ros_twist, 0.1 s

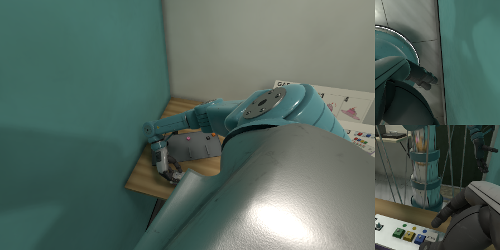R 268 -297 52, -62 -17 -76, -28 96 1, 15, tips 15 26 125, 16 68 126, 6 44 71. L 220 240 -21, 80 -56 -24, 21 -11 97, 96, tips 15 12 123, 21 -106 124, 4 -106 125. Base. Head -58 48. Camera 77 -67 695, 36 -57 -74, -85 -53 0

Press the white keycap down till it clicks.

right_twist: {linear: {x: 0.028, y: -0.069, z: 0.010}, angular: {x: 0.00, y: 0.00, z: 0.00}}
right_gripper: {position: 0.015}
right_thumb: {thumb_x: 0.000, thumb_y: 0.000, thumb_z: 0.000}
right_index: {index_x: 0.000, index_y: 0.000, index_z: 0.000}
right_middle: {middle_x: 0.000, middle_y: 0.000, middle_z: 0.000}
left_twist: {linear: {x: 0.000, y: 0.000, z: 0.000}, angular: {x: 0.00, y: 0.00, z: 0.00}}
left_gripper: {position: 0.096}
left_thumb: {thumb_x: 0.000, thumb_y: 0.000, thumb_z: 0.000}
left_index: {index_x: 0.000, index_y: 0.000, index_z: 0.000}
left_middle: {middle_x: 0.000, middle_y: 0.000, middle_z: 0.000}
cmd_vel: {linear: {x: 0.000, y: 0.000}, angular: {z: 0.00}}
head: {pan: 0.00, tilt: 0.00}
